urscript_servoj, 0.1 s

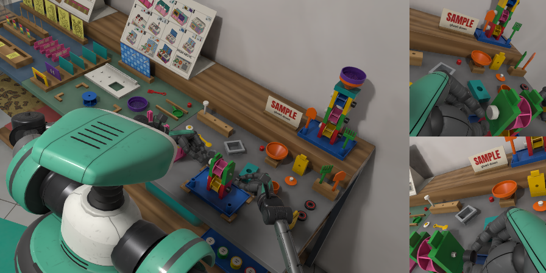R joints 55 65 -53 119 75 -26 67, 532 -83 126, 0 86 -50, 100 -1 -1, 7, tips 16 30 125, 16 60 126, 6 44 68, -10 41 60, -21 40 55. L joints 52 65 -50 122 67 -28 73, 520 69 129, 1 -86 -51, -100 -1 -1, 0, tips 15 -37 125, 16 -57 126, 6 -43 74, -10 -40 66, -22 -39 60. Torso joints 173. Base. Camera -260 -454 1079, 61 41 -67, 63 -77 10
servoj([0.9647, 1.1430, -0.9287, 2.0699, 1.3055, -0.4578, 1.1663]) # right
rq_move(236) # right
set_thumb([0.016, 0.030, 0.125]) # right
set_index([0.016, 0.060, 0.126]) # right
set_middle([0.006, 0.044, 0.068]) # right
set_ring([-0.010, 0.041, 0.060]) # right
set_little([-0.021, 0.040, 0.055]) # right
servoj([0.9106, 1.1263, -0.8792, 2.1291, 1.1707, -0.4820, 1.2682]) # left
rq_move(255) # left
set_thumb([0.015, -0.037, 0.125]) # left
set_index([0.016, -0.057, 0.126]) # left
set_middle([0.006, -0.043, 0.074]) # left
set_ring([-0.010, -0.040, 0.066]) # left
set_little([-0.022, -0.039, 0.060]) # left
set_torso([0.173])
set_base([0.000, 0.000, 0.0000])

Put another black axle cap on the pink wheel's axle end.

servoj([0.9737, 1.1301, -0.9341, 2.0562, 1.3424, -0.4636, 1.1228]) # right
rq_move(255) # right
set_thumb([0.016, 0.035, 0.124]) # right
set_index([0.016, 0.055, 0.125]) # right
set_middle([0.006, 0.044, 0.069]) # right
set_ring([-0.010, 0.041, 0.061]) # right
servoj([0.9104, 1.1148, -0.8800, 2.1238, 1.1703, -0.4837, 1.2746]) # left
set_thumb([0.015, -0.038, 0.124]) # left
set_middle([0.006, -0.043, 0.075]) # left
set_little([-0.021, -0.039, 0.060]) # left
